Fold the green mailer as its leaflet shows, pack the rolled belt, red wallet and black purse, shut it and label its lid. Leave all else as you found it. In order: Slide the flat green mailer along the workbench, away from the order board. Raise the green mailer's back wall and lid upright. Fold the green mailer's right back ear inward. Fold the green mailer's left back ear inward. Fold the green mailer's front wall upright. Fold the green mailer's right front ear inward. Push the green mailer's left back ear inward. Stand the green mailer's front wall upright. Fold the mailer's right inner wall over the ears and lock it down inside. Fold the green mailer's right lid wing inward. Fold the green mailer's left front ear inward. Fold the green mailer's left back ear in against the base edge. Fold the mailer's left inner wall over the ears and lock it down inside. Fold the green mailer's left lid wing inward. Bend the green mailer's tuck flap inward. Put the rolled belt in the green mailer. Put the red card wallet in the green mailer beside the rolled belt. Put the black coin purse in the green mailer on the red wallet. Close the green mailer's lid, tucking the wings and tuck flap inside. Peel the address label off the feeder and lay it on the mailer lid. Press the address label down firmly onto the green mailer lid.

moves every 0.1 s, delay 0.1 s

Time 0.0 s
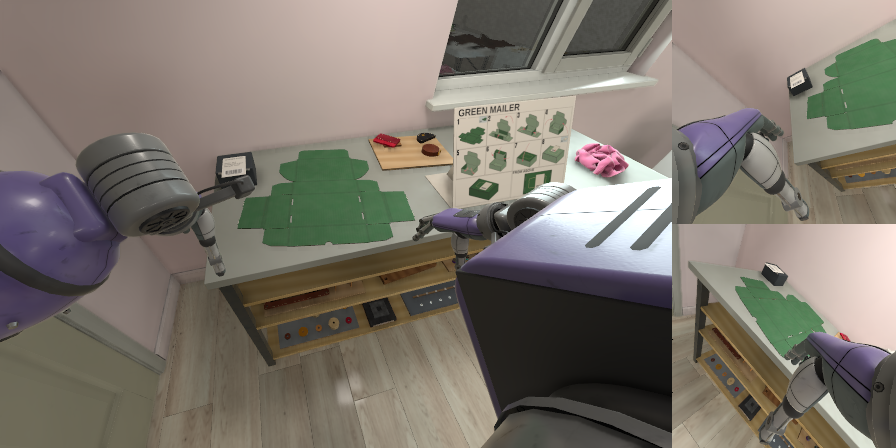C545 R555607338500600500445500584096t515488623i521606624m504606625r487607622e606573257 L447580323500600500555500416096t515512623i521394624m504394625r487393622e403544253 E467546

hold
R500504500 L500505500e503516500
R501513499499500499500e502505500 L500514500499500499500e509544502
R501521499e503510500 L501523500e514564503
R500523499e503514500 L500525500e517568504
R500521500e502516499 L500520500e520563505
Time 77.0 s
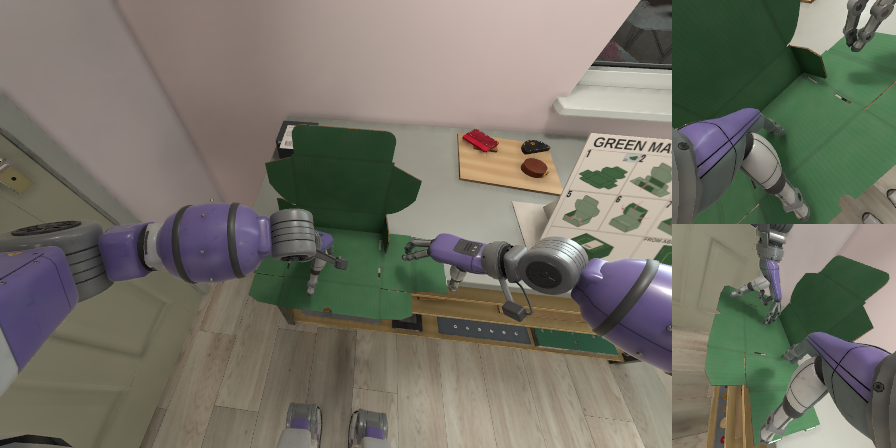C555 R552628313489599509424486563096t515488623i524604625m506606625r490540566e618558240 L490635317493596474473473408096t515513623i524394624m507383622r490460566e414570290 E505555

Lm499526506
Lm499518504
Lm499508503
Lm500503503
Li500498499m500500502
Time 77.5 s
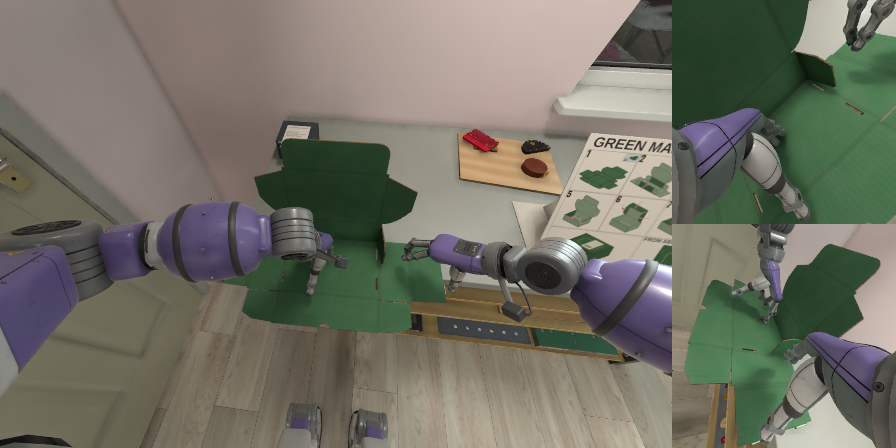C555 R552628313489599509423486563096t515488623i524604625m506606625r490540566e618558240 L490635317492596472473471408096t515513623i523395625m506407626r490460566e414570290 E505555

Lm500497502
Lm500495502
Lm500492502
Lm500490502
L496512495m500488501
L497513499m500486501
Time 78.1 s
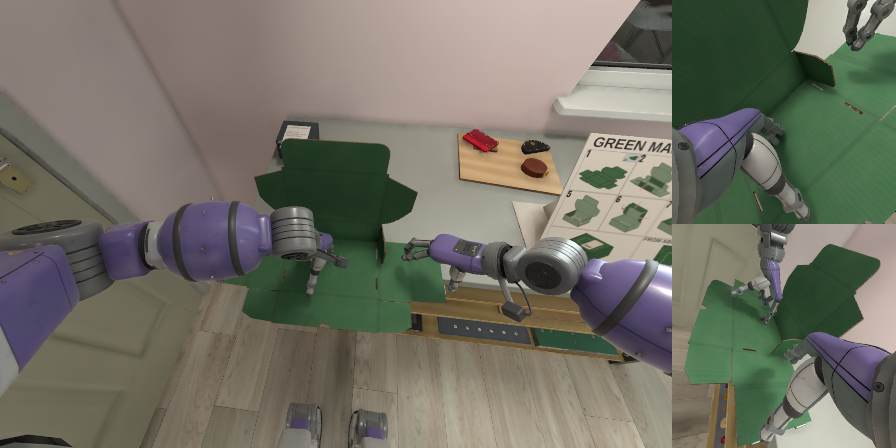C555 R552628313489599509423486563096t515488623i524604625m506606625r490540566e618558240 L490635317492596472473470408096t515513623i524394624m506405626r490460566e414570290 E505555

L497513504m501484500
R500501501 L497512507m501480499e504499505
L497511508i500499500m501475498e504498505
L497503506i500498499m500472496e503497504
L497495502i500497499m500469495e500495504
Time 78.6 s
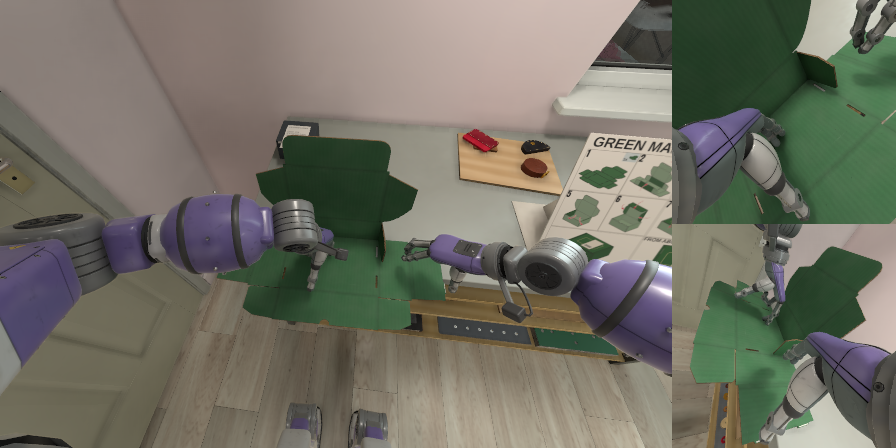C555 R552628313489599509423486563096t515488623i524604625m506606625r490540566e618558240 L490634319492595470473469409096t516513623i524395624m506403627r490460566e415569292 E505555

L498489501i500499500m500472494
L499486500m500486495
L500489500499500500500m500508501
Lm500516503
Lm500515503
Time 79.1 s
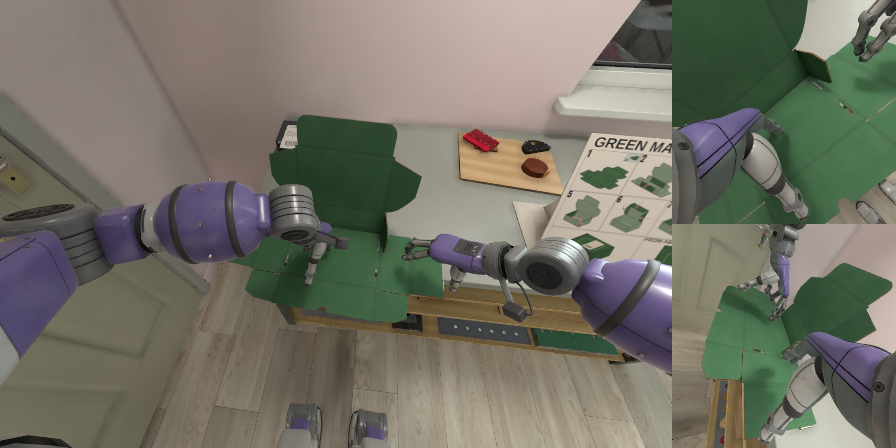C555 R552628313489599509423486563096t515488623i524604625m506606625r490540566e618558240 L490629319491594467474466410096t515513623i524394624m506385623r490460566e414566293 E505555

Lm500508502
hold
hold
L500501499
L500502499
hold
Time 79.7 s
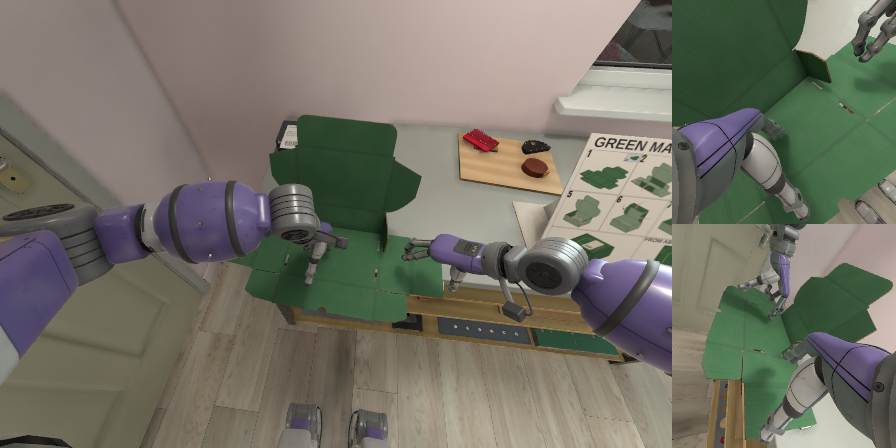C555 R552628313489599509423486563096t515488623i524604625m506606625r490540566e618558240 L490629319491594467474466410096t515513623i524394624m506393625r490460566e414566293 E505555

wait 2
L499500500
L497500501 B499498500
L494501502 B498495499
L492501502 B498492499
L489500502500499500500 B498489498
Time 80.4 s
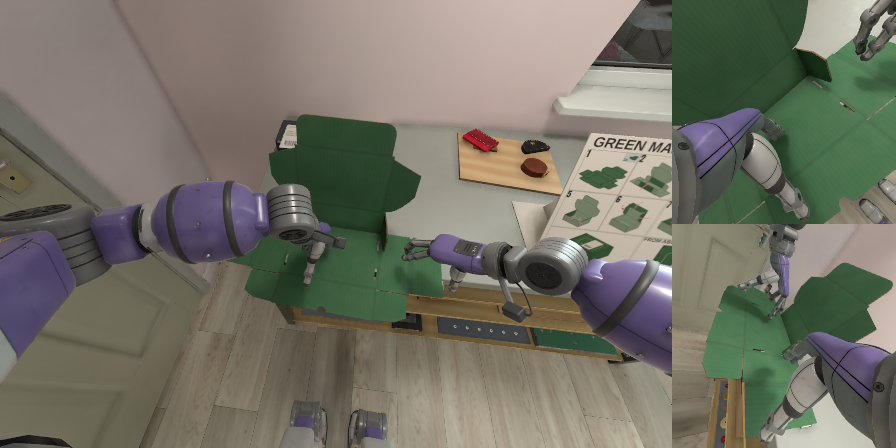C555 R552628313490599509423486563096t515488623i524604625m506606625r490540566e619558239 L488630320491594467474466410096t515513623i524394624m506393625r490460566e414566292 E505555

L487500504 B497488498
L486501504 B496486498
L485501504 B496486498
L484500504500499500500 B496485498
L484500505 B497485498
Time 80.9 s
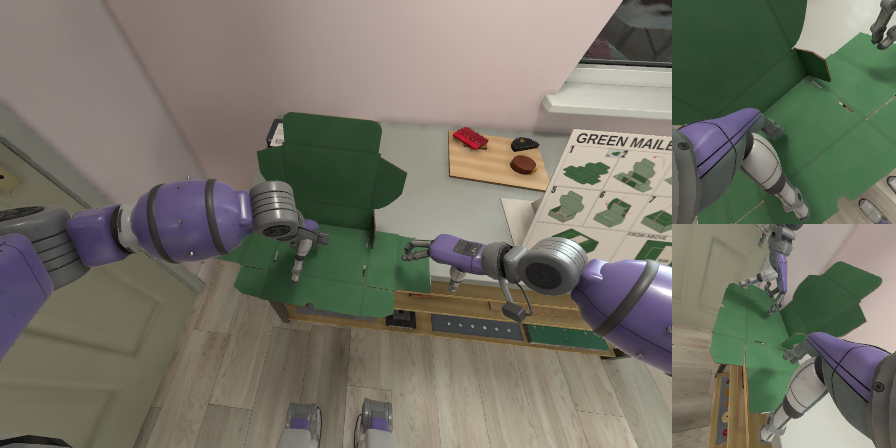C555 R552628313489599509423486563096t515488623i524604625m506606625r490540566e619558239 L481630322491594467475466409096t515513623i524394624m506393625r490460566e408563289 E505555

L485500505 B497486498
L485500505 B497487498
L487500503 B497489498
L489501502 B497490498
L492501502 B498492499
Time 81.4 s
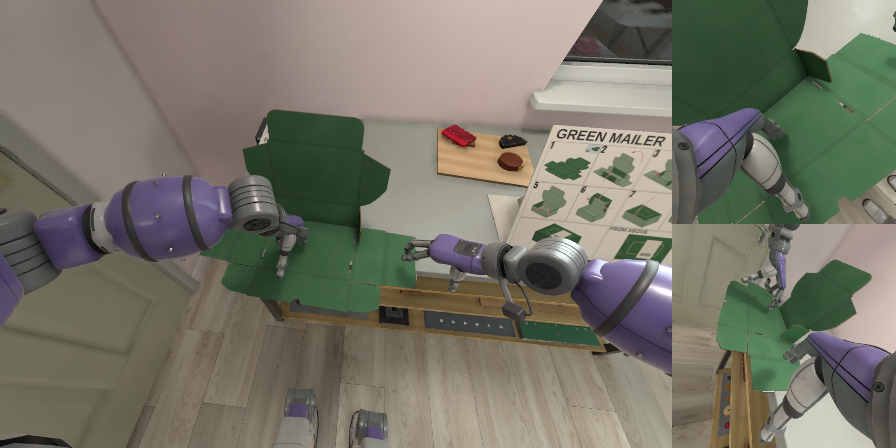C555 R552628313489599509423486563096t515488623i524604625m506606625r490540566e619558239 L473629324492594467475466409096t515513623i524394624m506393625r490460566e403561287 E505555

L495500502 B499495499
L497500501500499500500
hold
L499501500
hold
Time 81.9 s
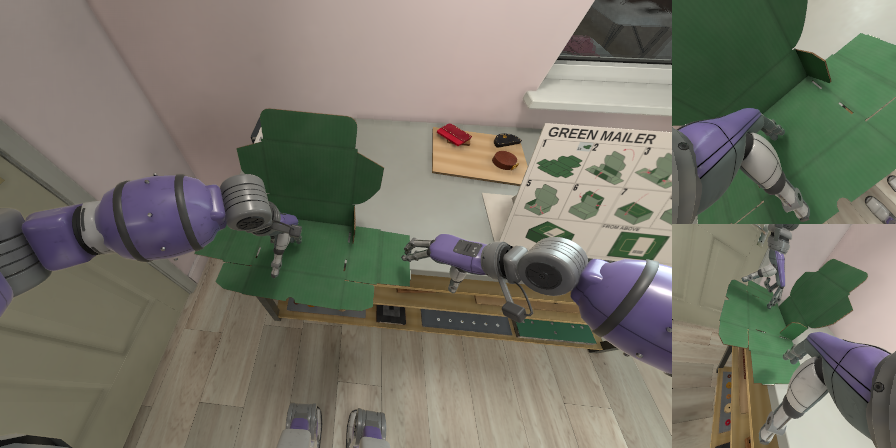C555 R552628313489599509423486563096t515488623i524604625m506606625r490540566e618558240 L471629324492594467476466409096t515513623i524394624m506393625r490460566e402561286 E505555

hold
hold
hold
hold
Re497509494
Re493517489
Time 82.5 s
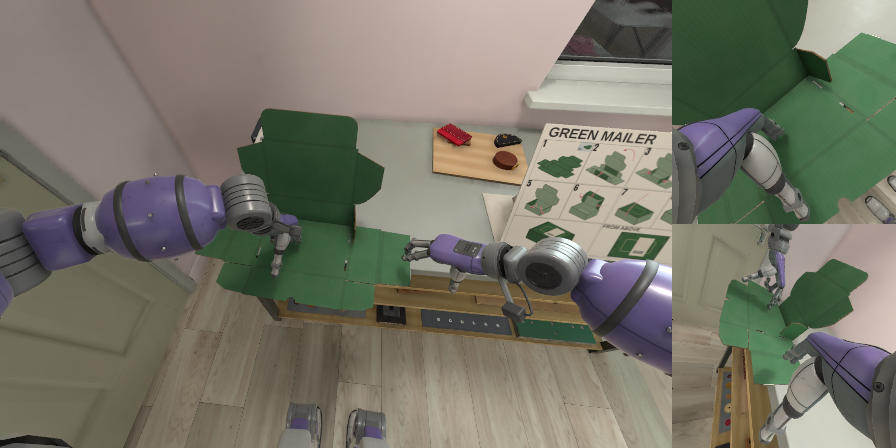C555 R552628313490599509423486563096t515488623i524604625m506606625r490540566e618560239 L471630324492594467476466409096t515513623i524394624m506393625r490460566e402561286 E505555

Re490520487
Re489521487
Re487522487
Re484524486
Re481525486
